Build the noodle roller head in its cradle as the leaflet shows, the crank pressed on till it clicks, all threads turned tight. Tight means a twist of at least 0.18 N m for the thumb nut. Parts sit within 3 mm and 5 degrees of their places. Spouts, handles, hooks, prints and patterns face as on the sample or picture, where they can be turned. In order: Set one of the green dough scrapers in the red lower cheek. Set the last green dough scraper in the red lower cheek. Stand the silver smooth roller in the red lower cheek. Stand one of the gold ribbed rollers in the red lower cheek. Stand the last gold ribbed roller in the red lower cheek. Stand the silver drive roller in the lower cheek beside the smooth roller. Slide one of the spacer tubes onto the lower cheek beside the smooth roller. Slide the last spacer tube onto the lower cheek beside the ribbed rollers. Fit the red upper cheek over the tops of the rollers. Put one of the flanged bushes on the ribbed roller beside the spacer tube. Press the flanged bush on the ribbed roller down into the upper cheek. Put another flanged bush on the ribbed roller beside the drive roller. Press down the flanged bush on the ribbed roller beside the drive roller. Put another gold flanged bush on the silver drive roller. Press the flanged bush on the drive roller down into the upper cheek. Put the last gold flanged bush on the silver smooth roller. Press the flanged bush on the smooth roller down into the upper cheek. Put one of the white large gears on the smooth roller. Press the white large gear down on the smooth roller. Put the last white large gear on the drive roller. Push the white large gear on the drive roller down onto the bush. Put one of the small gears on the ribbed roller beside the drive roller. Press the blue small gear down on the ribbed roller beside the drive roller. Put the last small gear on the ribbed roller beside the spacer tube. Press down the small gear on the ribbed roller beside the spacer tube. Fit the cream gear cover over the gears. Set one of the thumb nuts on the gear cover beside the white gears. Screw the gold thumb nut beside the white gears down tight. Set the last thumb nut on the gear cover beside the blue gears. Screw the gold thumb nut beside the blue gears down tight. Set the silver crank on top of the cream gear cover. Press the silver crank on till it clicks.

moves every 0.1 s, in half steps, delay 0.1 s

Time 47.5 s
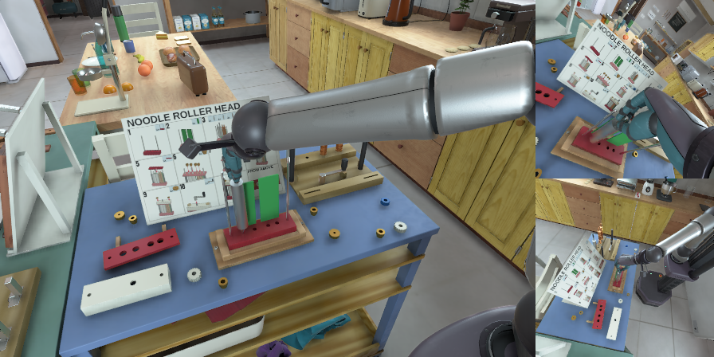C537 R478601388495599516469483594000t515539624i524552626m506556625r490543556l478542551e564523313

R503508498
R504508499
R506510501
R507510503
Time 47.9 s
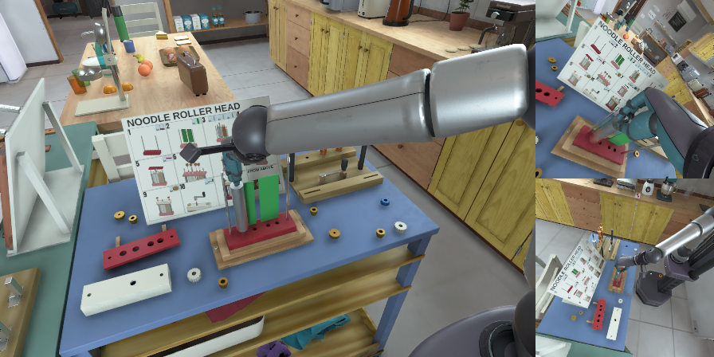C537 R478603388495599516469483594000t515539624i524552626m506556625r490543556l478542551e564524313

R507510503
R507508503
R504508502
R503508501
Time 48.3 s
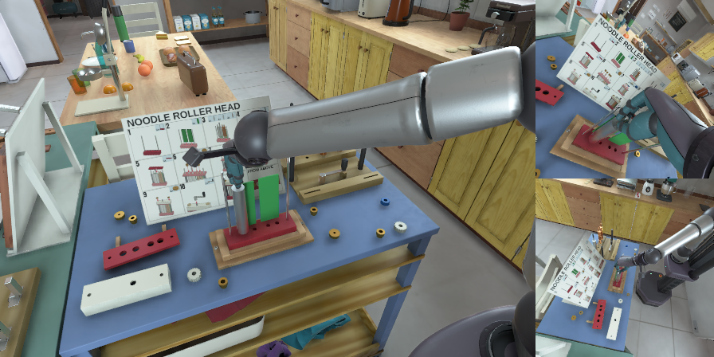C537 R479606389495599516469483594000t515539624i524552626m506556625r490543556l478542551e563524314

R503506501
hold
R503500498
R503498498
